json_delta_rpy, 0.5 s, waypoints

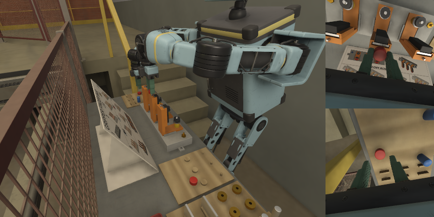R 415 -440 64, 0 0 -100, 0 100 0, 42. L 456 -52 204, -1 1 -100, 1 100 1, 26. Base. Camera 683 643 546, -32 -79 -52, -92 40 -4

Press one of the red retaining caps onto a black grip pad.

{"left": {"position": {"x": 0.6, "y": -0.8, "z": -14.0}, "grip": 0.00}, "base": {"forward": 0.0, "left": 0.2, "turn_left": 0.0}}
